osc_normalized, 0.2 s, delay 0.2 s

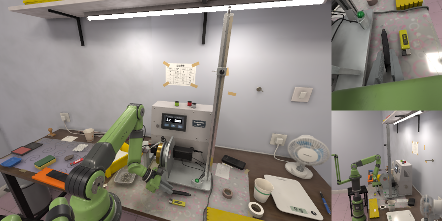R 341 67 17, 65 -48 -59, -59 -81 0, 16. Camera 45 -399 666, 45 82 -36, 88 -48 0

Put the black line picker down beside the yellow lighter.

[0.001, 0.002, -0.001, 0.007, 0.001, -0.007, 1.00]
